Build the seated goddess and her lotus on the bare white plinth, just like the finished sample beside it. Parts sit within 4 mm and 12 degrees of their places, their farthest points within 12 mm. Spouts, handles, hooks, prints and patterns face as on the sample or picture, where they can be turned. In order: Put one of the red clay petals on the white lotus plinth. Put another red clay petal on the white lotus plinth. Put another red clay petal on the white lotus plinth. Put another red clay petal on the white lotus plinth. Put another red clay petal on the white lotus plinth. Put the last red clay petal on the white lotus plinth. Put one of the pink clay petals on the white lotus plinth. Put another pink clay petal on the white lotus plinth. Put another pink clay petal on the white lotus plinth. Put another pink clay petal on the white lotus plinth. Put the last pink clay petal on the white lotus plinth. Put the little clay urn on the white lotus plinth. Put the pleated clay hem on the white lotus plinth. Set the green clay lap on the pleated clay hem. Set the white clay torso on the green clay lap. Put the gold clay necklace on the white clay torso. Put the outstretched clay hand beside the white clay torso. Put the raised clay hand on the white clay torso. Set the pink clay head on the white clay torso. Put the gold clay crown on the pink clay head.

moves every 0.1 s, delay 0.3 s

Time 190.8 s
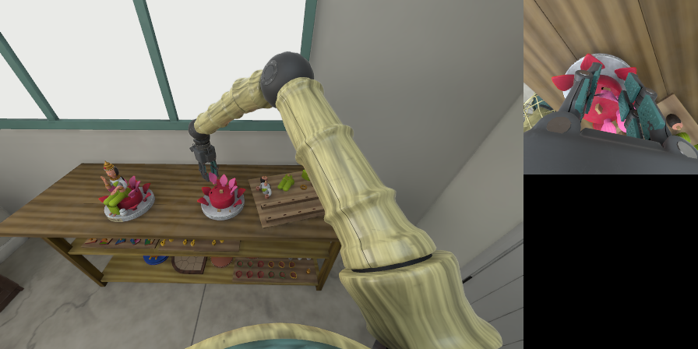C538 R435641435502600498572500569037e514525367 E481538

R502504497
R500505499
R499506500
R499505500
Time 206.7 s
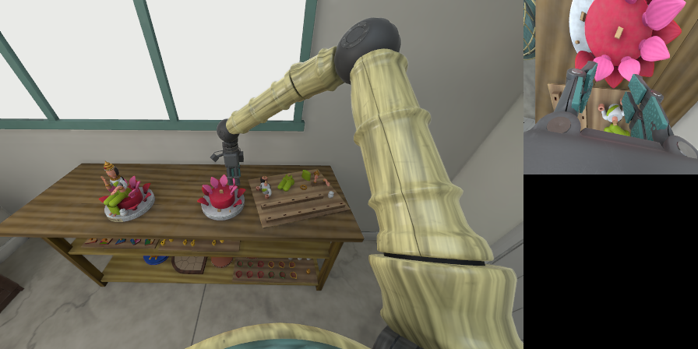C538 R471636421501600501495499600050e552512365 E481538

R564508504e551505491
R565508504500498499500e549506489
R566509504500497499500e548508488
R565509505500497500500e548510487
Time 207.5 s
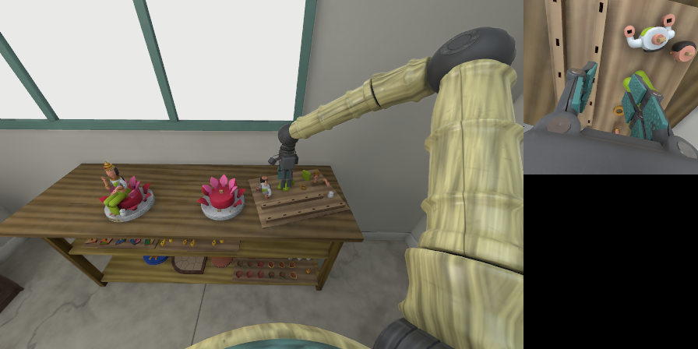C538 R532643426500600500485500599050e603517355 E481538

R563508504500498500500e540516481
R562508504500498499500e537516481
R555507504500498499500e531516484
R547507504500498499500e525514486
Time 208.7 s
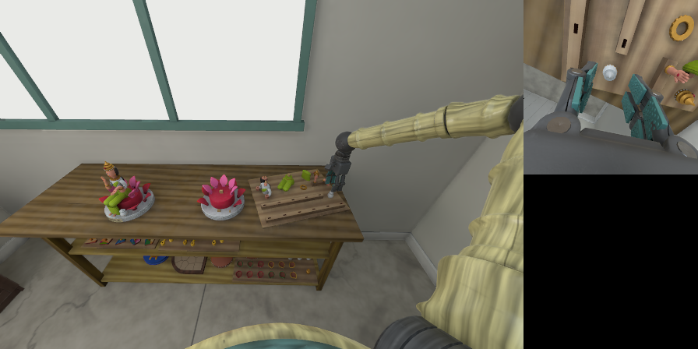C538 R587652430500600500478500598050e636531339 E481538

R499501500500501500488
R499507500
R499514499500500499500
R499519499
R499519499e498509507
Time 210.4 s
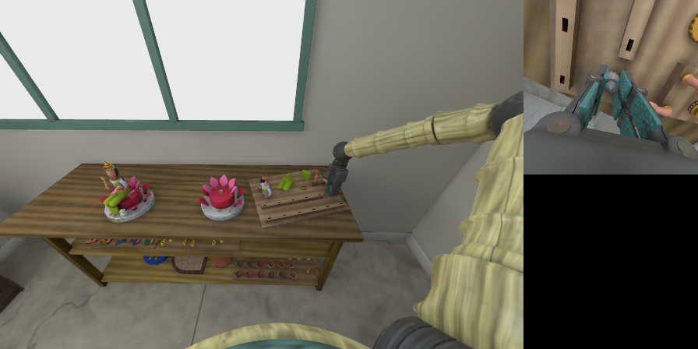C538 R587663430500600500478500597018e634536344 E481538

R490477497500499500500
R474473493500498500500e494485497
R457477489500497500500e486484504
R444484487500496499500e476481511
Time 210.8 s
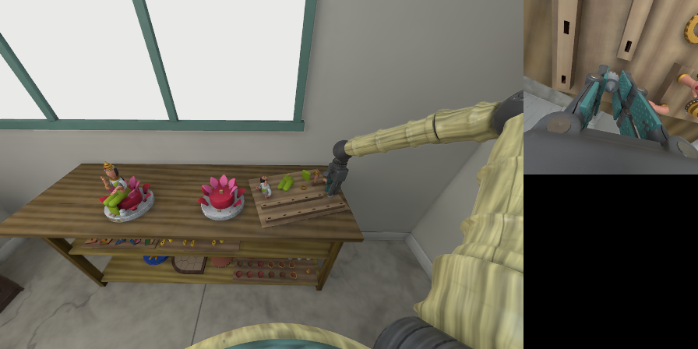C538 R585660429500600500477500597018e634535343 E481538

R437490485500496500500e469482516
R436493484500496500500e467484517
R436493484500495501500e465486517
R436493484500495501500e463486517
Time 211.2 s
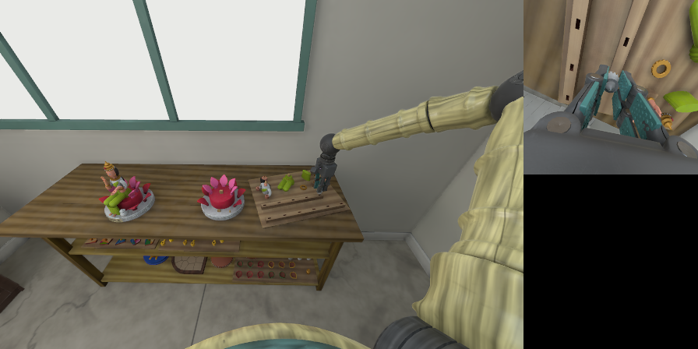C538 R566652425501600500473500596018e628527344 E481538

R436493484500496501500e461488517
R436493484500496501500e460489516
R436493484500496501500e458490515
R436493484500496501500e455491514
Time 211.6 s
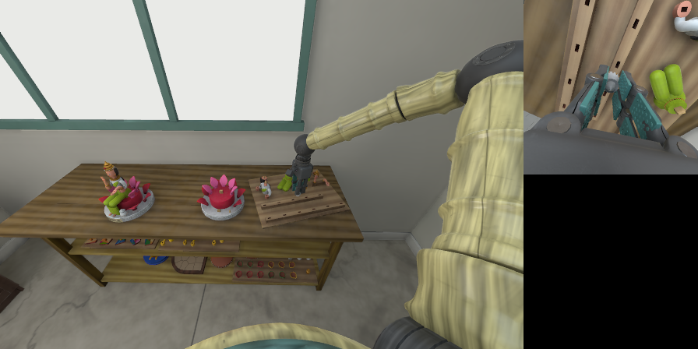C538 R535649417501600501466500594018e607519354 E481538

R436493484500495500500e454492513
R436493484499495500500e454494512
R435493484500496501500e453495511
R436494485500496501500e453497509
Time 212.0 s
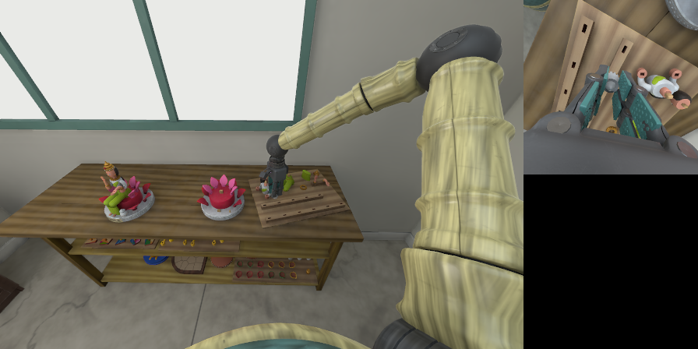C538 R507646410501600501459500591018e588514360 E481538

R437496485500496501500e452499508
R441499486500496501500e454502507
R449504487500496501500e458504507
R463511491500497501500e467508507
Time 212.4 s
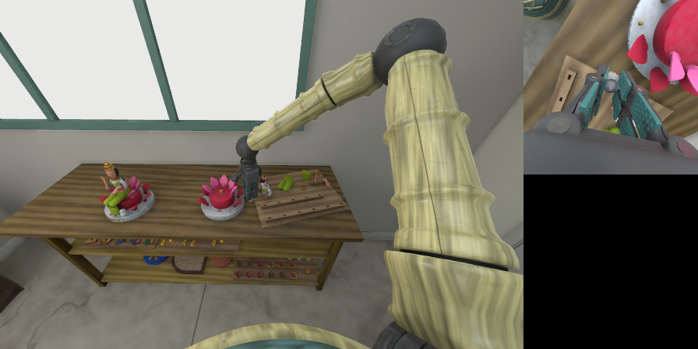C538 R483644403501600500454500589018e571512364 E481538

R477516494e477511507
R488517497
R494515500
R498512500500499500500
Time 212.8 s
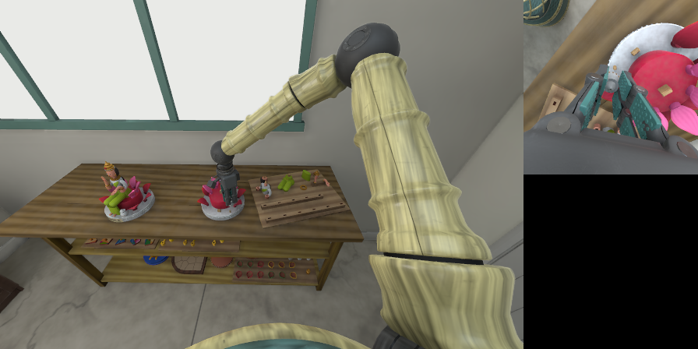C538 R462649398500600500450500587018e551515367 E481538

R499508499
R499504499
hold
hold
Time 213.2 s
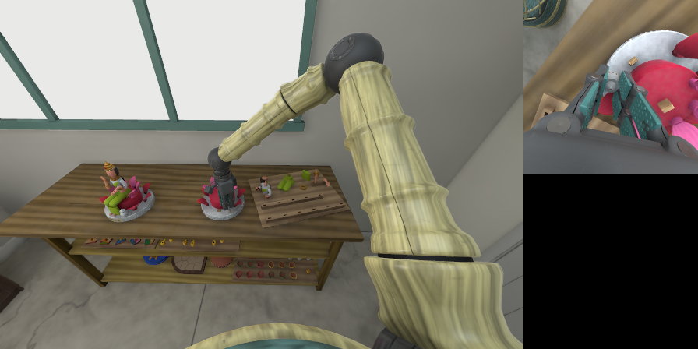C538 R460654398500600500449500586018e548518369 E481538

hold
hold
hold
R501500500
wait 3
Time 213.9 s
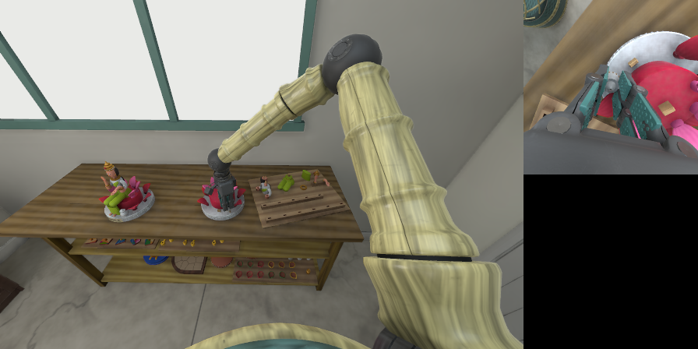C538 R461654398500600500449500586018e547518369 E481538

R501501500
R502502502501500500500
R503503503
R503503502
R502504501
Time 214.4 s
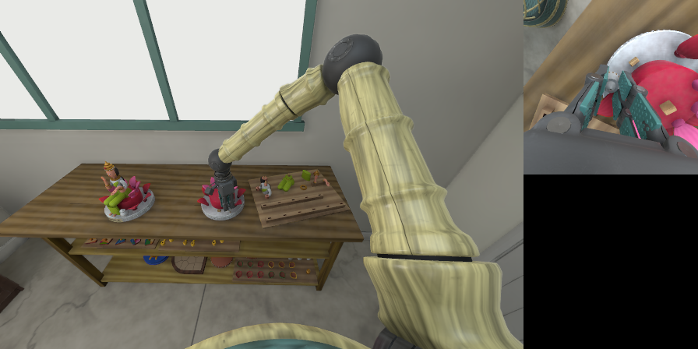C538 R461655398500600500449500586018e548518369 E481538

R501505501
R500505500
R500505500
R500505500
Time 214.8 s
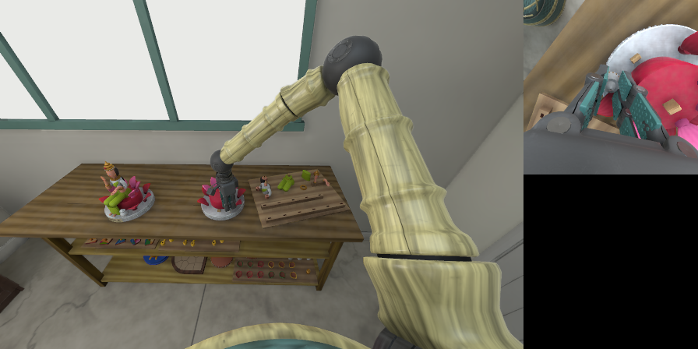C538 R462656399500600501449500586018e548519369 E481538

R500505500
R500506500
R500507499
hold
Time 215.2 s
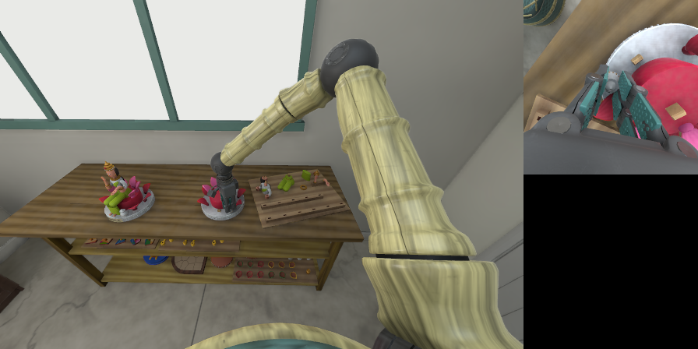C538 R462659399500600501449499586018e547520370 E481538

R500500500
hold
hold
hold
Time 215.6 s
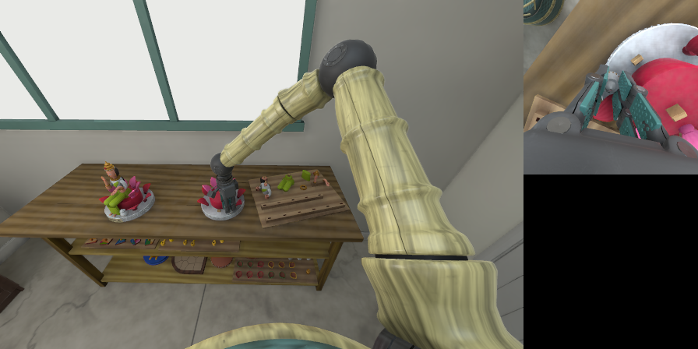C538 R462659399500600501449499586018e546520370 E481538

hold
hold
R500500499500500500510
R500500499500500500507
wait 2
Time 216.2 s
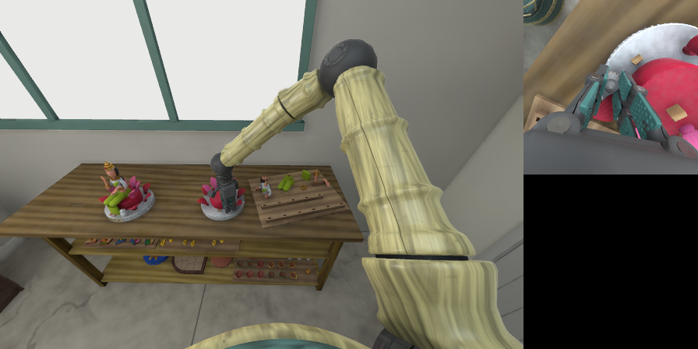C538 R462659399500600501449499586018e546520370 E481538

R500494500
R500483500
R502468501
R505455503e520479488
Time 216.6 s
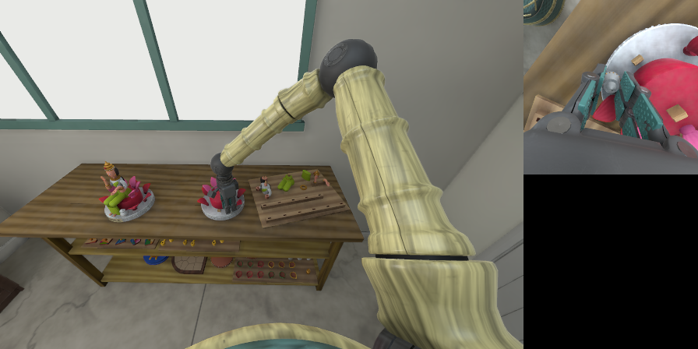C538 R462659399500600501449499586025e546520370 E481538

R516454511500499500540e530482489
R532463522500498499540e539490492
R544479531500498499540e543500496
R550493535499498500534
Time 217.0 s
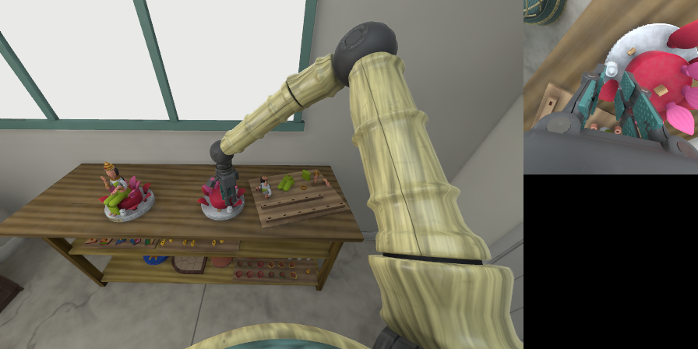C538 R465641401500600501449499586025e556512365 E481538

R552502536499498500500
R552506536500497500500e538515501
R552508535500497500500e536518501
R553509535500498499500e533518501
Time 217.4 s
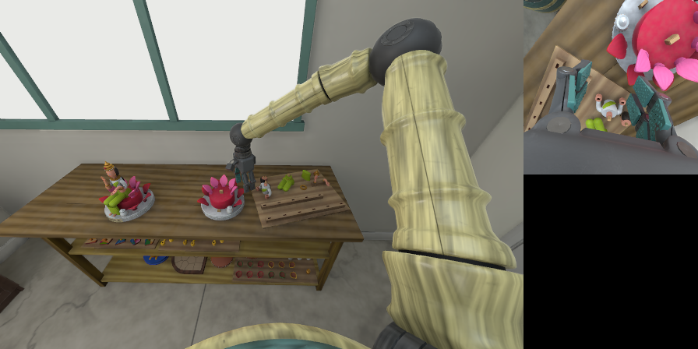C538 R483636414500600500446500584068e570512364 E481538

R552508536501497499500e530518500
R551507536501497500500e528517499
R551508535500498500500e525519500
R552508536500498499500e523520500
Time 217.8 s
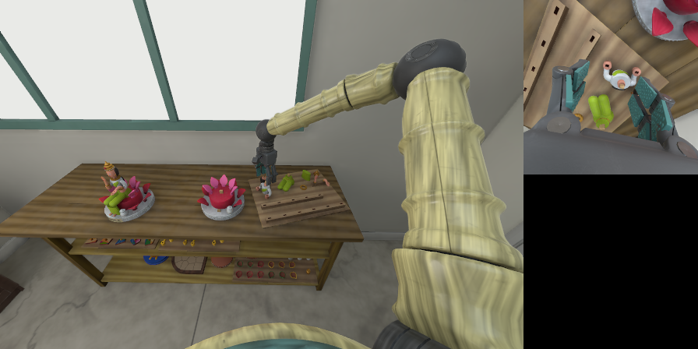C538 R506639430500600500443500582071e586520364 E481538

R552508535500497499500e521520500
R552508535501497500500e518520501
R550507535501498500500e515519501
R549507534501498499500e512521503
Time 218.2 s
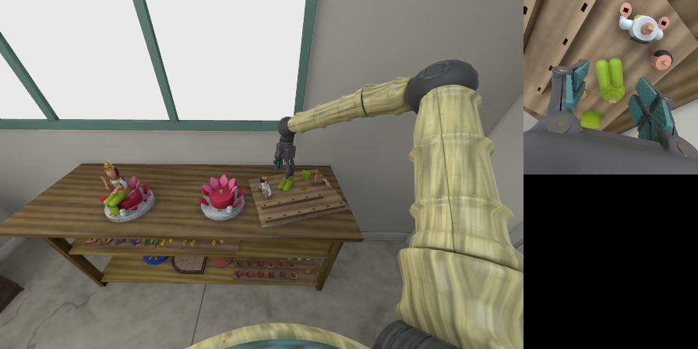C538 R529642446500600500439500580071e597528364 E481538

R545507532501497499500
R540507527
R530505521500499500500
R521505515500499500500
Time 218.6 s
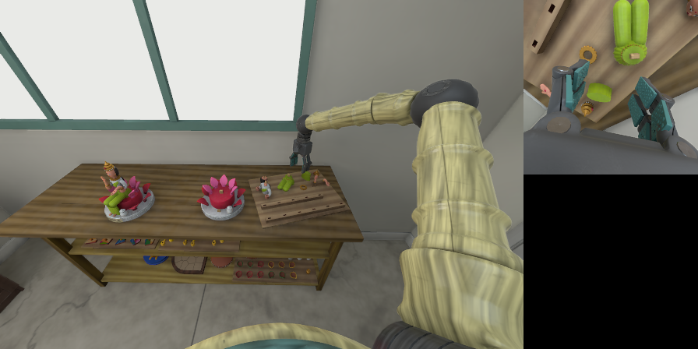C538 R551646461500600500436500577071e605538365 E481538

R514505510501499499500
R509504507
R504503503
hold
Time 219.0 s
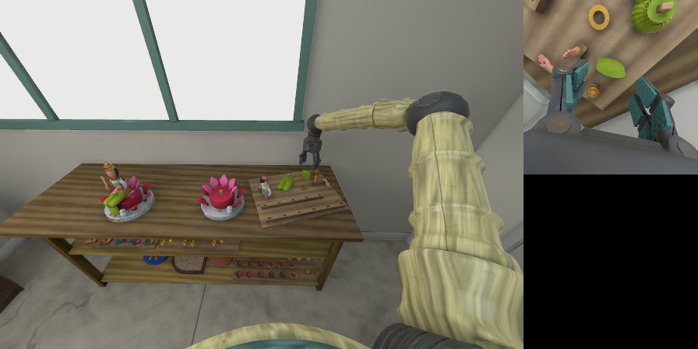C538 R564649470499600500435500576071e606545367 E481538

hold
hold
hold
R500499500
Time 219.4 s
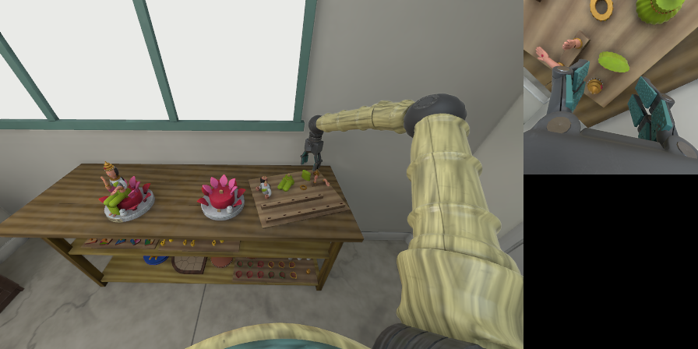C538 R565650471500600500435500576071e606546367 E481538

R499500500
R498507498
R496515497
R497520497500501500500
R498519498e500511503
R499515498
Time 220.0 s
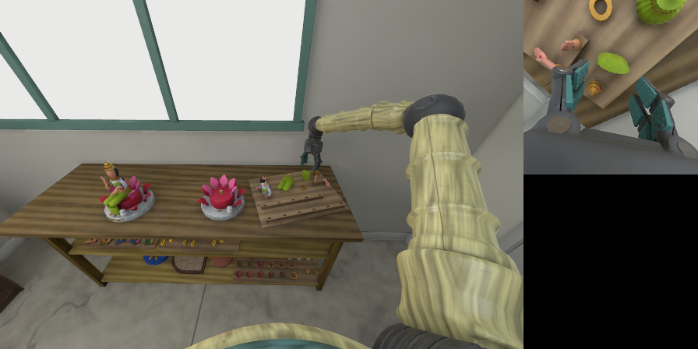C538 R565653471500600500435500576071e605546367 E481538

R500510499
R499504500500500500500
R499501499
hold
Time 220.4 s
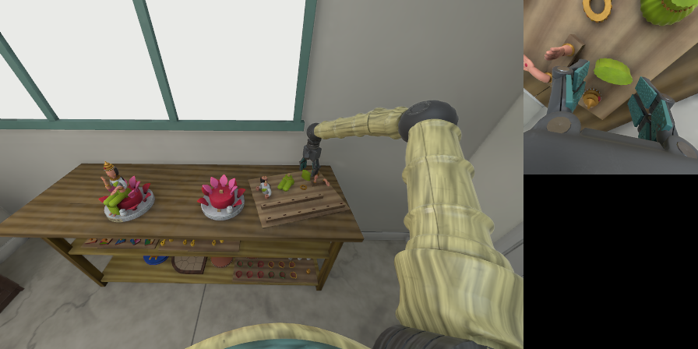C538 R564660470500600500435500576071e605550369 E481538

R500499499500500500474
hold
hold
R499500500
